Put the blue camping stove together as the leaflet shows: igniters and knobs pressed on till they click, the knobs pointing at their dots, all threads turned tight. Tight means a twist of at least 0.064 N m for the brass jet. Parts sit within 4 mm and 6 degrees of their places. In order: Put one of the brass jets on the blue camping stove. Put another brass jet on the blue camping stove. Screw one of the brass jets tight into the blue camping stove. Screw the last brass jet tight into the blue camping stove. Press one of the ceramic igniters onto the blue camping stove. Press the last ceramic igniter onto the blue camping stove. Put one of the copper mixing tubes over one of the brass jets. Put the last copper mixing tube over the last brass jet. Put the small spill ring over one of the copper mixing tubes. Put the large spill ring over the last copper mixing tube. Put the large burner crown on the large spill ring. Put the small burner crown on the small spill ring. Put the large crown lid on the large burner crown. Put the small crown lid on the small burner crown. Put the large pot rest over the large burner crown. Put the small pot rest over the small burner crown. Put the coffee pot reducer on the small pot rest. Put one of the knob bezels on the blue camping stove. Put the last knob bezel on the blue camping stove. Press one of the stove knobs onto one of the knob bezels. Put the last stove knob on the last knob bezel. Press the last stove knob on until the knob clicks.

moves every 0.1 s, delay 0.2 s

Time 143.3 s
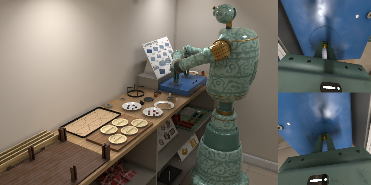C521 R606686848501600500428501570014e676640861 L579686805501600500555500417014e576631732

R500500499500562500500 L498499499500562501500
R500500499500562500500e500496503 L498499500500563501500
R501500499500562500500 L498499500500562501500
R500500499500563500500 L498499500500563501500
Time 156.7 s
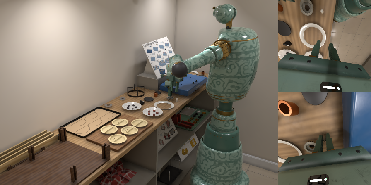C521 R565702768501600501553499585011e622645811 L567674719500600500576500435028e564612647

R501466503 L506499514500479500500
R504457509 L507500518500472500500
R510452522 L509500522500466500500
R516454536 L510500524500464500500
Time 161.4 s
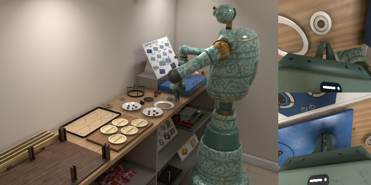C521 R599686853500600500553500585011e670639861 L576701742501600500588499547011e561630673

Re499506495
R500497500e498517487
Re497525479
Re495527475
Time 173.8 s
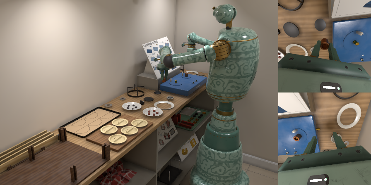C521 R620665887500600499540501592054e687630867 L556673783500600500576500565027e557616710

R518528547501495499500 L540499535501486501500
R512542530501497499500 L530502526501489500500
R506545513 L518505516501493500500
R501544503 L509506508
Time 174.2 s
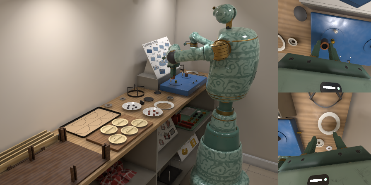C521 R629670911500600499531501595054e682633866 L574673800500600499559500581027e565614728

R500543499 L503503502500499500500
R499539498
R499531499
R500520499
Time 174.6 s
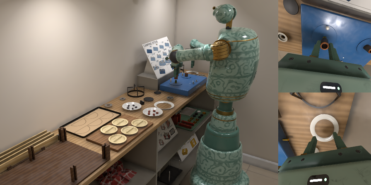C521 R630688915500600499530501595054e678639862 L579675805500600500554500584027e568615733

hold
R500502499
hold
hold
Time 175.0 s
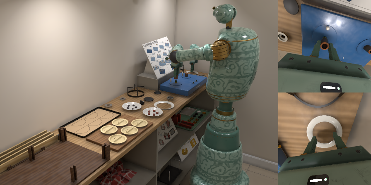C521 R630697915500600500530500595054e677641860 L579675805500600500553500585027e568615733

hold
hold
L501499499
hold
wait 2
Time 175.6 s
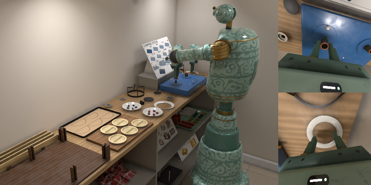C521 R630697915500600500530500595054e677641860 L579675804500600500553500584027e568615733

R501505499 L500507500
R501510499500499500500 L500514500
R500513499 L500517500501500500500
R500511500 L499514500
R500508500 L499513500
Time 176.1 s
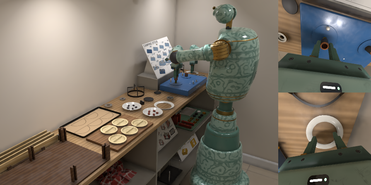C521 R630700915500600500530500596054e677642860 L579678804501600500553500585027e569616733

R500504500500500500516 L500510500500500500500
R500502500
hold
hold
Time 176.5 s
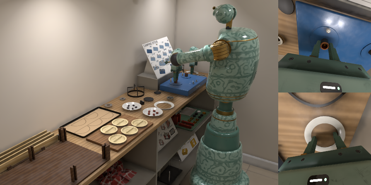C521 R630703915500600500529500596063e676642859 L579684805501600500553499585027e570620733

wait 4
L500500501
hold
hold
L500500501500500500511
hold
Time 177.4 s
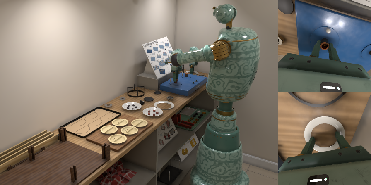C521 R630703915500600500529500596068e676642859 L579684805501600500553499585027e570620733

hold
L501500500
R501500501 L501499500
R501494501 L500492499
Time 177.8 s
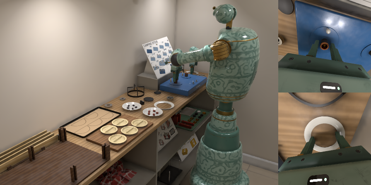C521 R630703915500600500529500596068e676642859 L579684805501600500553499585038e570620733

R501483501 L499484496500500500537
R500468500 L495479484
R500456497e507494505 L489479470
R497447491 L483486455
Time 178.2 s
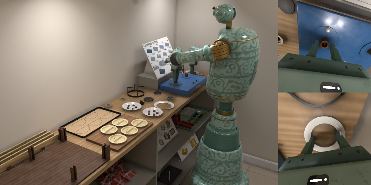C521 R630700915500600500529500596068e677642860 L579681804501600500553499585047e569618733

R494446481 L479495444
R487461464500500500500 L478500438
R482480448 L478500437
R479494440 L478500438
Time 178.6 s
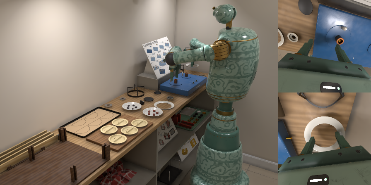C521 R629680911500600500529500596068e680639862 L573675788500600501553499585075e559615716

R477499437e506503497 L478500438
R477500437e499504497 L478500439
R477500437e493503498 L478501439
R477500438e488502499 L479503439
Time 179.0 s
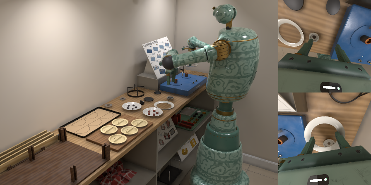C521 R621676889501600501529499596068e686639862 L564675762500600501553499585075e553614690

R477500438e483503499 L478507439
R479500444e480504498 L480519445
R482500453e480504497 L483532454
R488503469 L489540470
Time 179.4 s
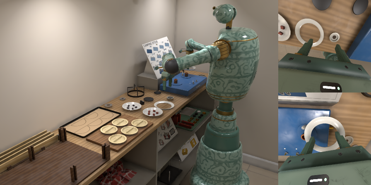C521 R612676863501600501529499596068e681640861 L555676737500600501553499585075e556613665

R493507482 L495541484
R497506492 L498533494
L499521499
L500511500
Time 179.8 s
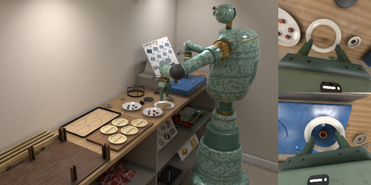C521 R607677849501600501529499596068e675642859 L551692723501600500553499585075e563618654

hold
hold
hold
hold
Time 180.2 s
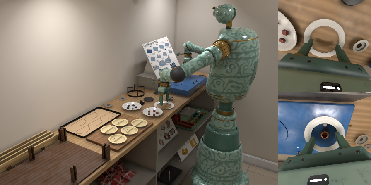C521 R606678848501600500529500596068e675642859 L551698723501600500553500585075e563621655

R501506500 L500506500
R501512500 L500512499
R500516499 L500515499
R500517499e502515488 L500514499500500500516
R500514500e502513489 L500509499
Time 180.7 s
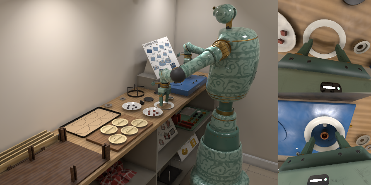C521 R607680849501600500529500596068e675644858 L550700723500600500553500585075e564622655

R500511500e502509491
R499508501
R500507500
R500504500
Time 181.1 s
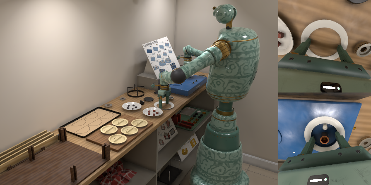C521 R607687849501600500529500596068e676649853 L550703723500600500553499585088e564624656

hold
R500501500499501500500
R500501500499501500490
R500501499500500500500
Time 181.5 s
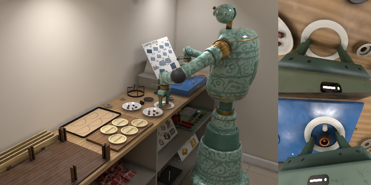C521 R607688849501600500529500596068e676650852 L550703723500600500553499585088e564624656

hold
hold
hold
hold
R500493500 L501495500
